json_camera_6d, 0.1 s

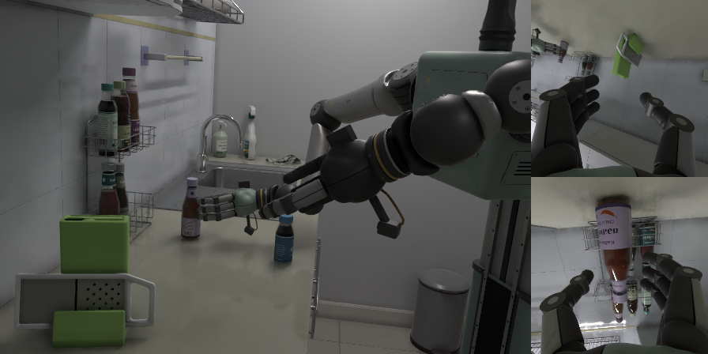R -167 76 1408, -99 9 10, -8 22 -97, 72, tips 0 -48 145, 23 42 147, 0 42 146, -23 39 147. L 29 31 689, -72 35 61, -53 29 -80, 60, tips 0 40 145, 23 -37 146, 0 -38 147, -23 -38 146. Base. Camera 502, 6 -97 -22
{"right": {"position": [-0.167, 0.076, 1.408], "rotation": [0.107, 0.972, 0.211, -0.084, 0.221, -0.972], "gripper": 0.072, "thumb": [0.000, -0.048, 0.145], "index": [0.023, 0.042, 0.147], "middle": [0.000, 0.042, 0.146], "ring": [-0.023, 0.039, 0.147]}, "left": {"position": [0.029, 0.031, 0.689], "rotation": [0.452, 0.892, 0.021, -0.533, 0.288, -0.796], "gripper": 0.060, "thumb": [0.000, 0.040, 0.145], "index": [0.023, -0.037, 0.146], "middle": [0.000, -0.038, 0.147], "ring": [-0.023, -0.038, 0.146]}, "base": [0.000, 0.000, 0.000]}

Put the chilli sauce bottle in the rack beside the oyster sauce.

{"right": {"position": [-0.140, 0.077, 1.409], "rotation": [0.104, 0.972, 0.212, -0.084, 0.220, -0.972], "gripper": 0.072, "thumb": [0.000, -0.046, 0.145], "index": [0.023, 0.042, 0.147], "middle": [0.000, 0.043, 0.146], "ring": [-0.023, 0.042, 0.147]}, "left": {"position": [0.029, 0.031, 0.689], "rotation": [0.451, 0.892, 0.020, -0.532, 0.288, -0.796], "gripper": 0.060, "thumb": [0.000, 0.039, 0.145], "index": [0.023, -0.038, 0.146], "middle": [0.000, -0.039, 0.146], "ring": [-0.023, -0.038, 0.146]}, "base": [0.000, 0.000, 0.000]}
